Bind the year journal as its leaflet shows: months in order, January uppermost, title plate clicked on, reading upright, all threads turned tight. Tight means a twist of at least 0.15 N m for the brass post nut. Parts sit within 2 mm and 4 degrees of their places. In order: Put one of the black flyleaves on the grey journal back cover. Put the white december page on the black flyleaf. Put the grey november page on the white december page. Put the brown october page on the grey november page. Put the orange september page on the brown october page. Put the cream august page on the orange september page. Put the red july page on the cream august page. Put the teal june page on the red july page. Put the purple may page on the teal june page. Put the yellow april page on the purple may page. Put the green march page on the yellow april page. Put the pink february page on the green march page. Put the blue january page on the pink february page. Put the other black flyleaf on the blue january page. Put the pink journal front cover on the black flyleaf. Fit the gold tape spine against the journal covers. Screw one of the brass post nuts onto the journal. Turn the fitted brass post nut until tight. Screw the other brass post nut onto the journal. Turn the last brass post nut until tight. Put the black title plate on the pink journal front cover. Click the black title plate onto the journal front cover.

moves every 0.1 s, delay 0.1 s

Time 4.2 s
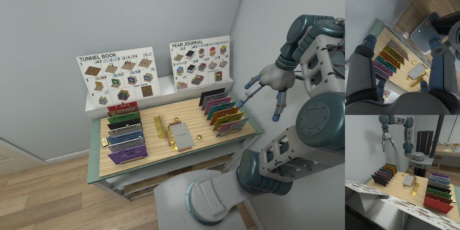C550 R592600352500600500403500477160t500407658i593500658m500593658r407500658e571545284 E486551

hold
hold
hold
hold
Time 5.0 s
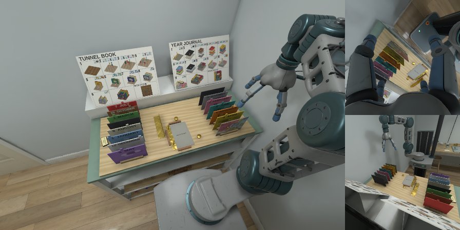C552 R593600352500600500402500478160t500407658i593500658m500593658r407500658e572545284 E487552

E516528
hold
hold
hold
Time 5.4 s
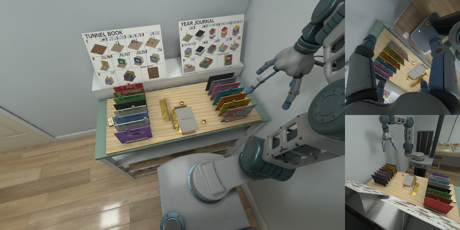C557 R599598348500600500401500484160t500407658i593500658m500593658r407500658e574543281 E490558

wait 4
Ri502500499r498500499
Ri510500495r490500495
Ri519500490r481500490
Ri519500490r481500490
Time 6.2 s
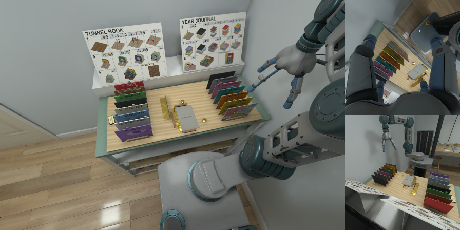C557 R599598348500600500401500484160t500407658i601500654m500593658r399500654e574543281 E490558

Ri520500487r480500487
Ri514500490r486500490
hold
Ri506500494r494500494
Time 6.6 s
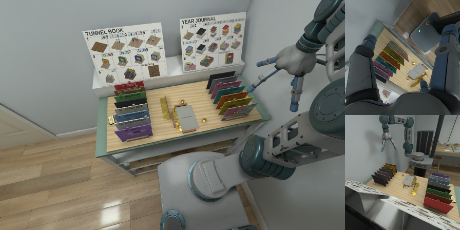C557 R599598348500600500401500484160t500407658i620500641m500593658r380500641e574543281 E490558

hold
R492504505501502500500t500512500m500488500e504500499
R478512514503507500500e504500499
R466517521505510501500t500511500m500489500e500500501
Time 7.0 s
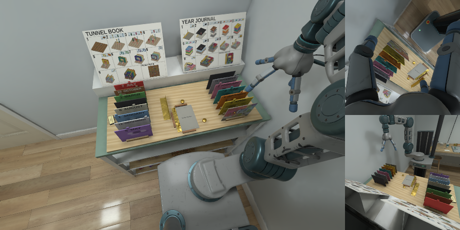C557 R595600351500600502401500489150t500416658i624500638m500585658r376500638e575543281 E490558

R456517522504513502500t500510499m500490499
R450515519502515504500t500511500m500490500
R447514515500517505500t500511500m500489500
R446512513499518506500t500512500m500489500
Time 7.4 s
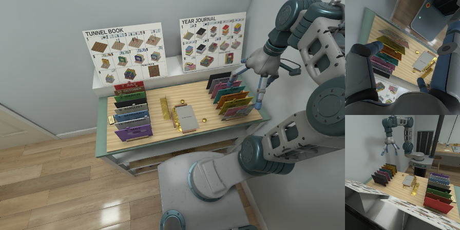C557 R575607359497600505401497511126t500428658i624500638m500574658r376500638e574543284 E490558

R445510510497519506500t500511500m500489500
R444508508496519507500t500511500m500489500
R444507506495519508500t500512500m500489500
R444507505495519508500t500512500m500489500
